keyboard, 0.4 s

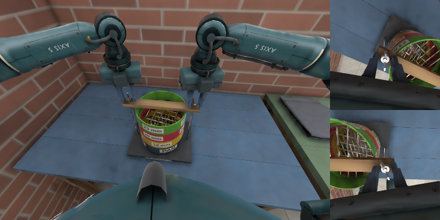R 99 293 315, -1 100 0, 99 1 14, 29. L -127 294 343, 0 100 0, 99 0 13, 28. Base. Head -4 46. Camera 533, 0 72 70, 100 0 0

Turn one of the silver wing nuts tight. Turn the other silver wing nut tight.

R> x29 L> x28
